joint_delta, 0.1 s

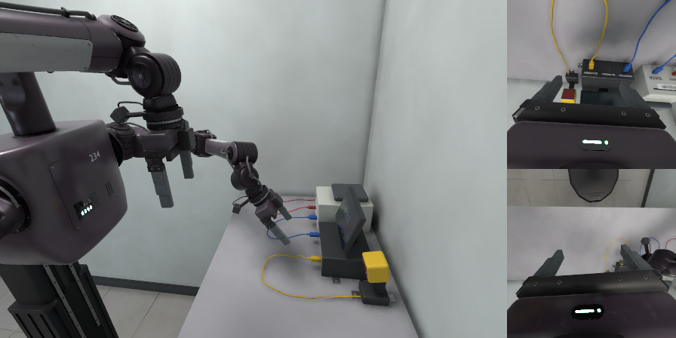R joints 147 22 -104 107 -84 53 171, 372 -52 1265, 0 0 -100, 0 100 0, 110. L joints 67 45 -69 103 -70 -40 127, 593 157 1002, 57 -5 -82, 10 100 1, 110. Torso joints 785. Base. Camera 572 -474 1479, -10 91 -40, 99 8 -7

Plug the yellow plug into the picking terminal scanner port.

done
